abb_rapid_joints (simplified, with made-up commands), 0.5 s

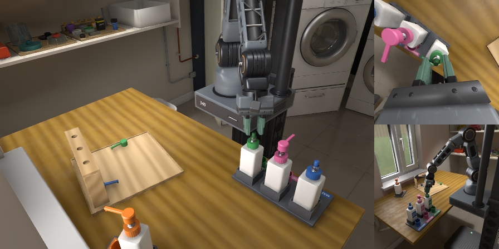R joints -52 11 125 -1 29 4, 313 316 203, 17 20 -97, 75 -66 0, 26. Torso joints 535. Base. Camera 849 693 647, -51 -66 -55, -77 64 -5
MoveAbsJ [-51.6,10.8,124.8,-1.2,29.3,3.7], v10, fine, tool0;
g_MoveTo 26.1;
Set_torso [535.5];
Set_base [0.0,0.0,0.0];

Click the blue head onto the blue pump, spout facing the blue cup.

MoveAbsJ [-39.8,12.1,122.3,-7.0,30.4,8.5], v200, fine, tool0;
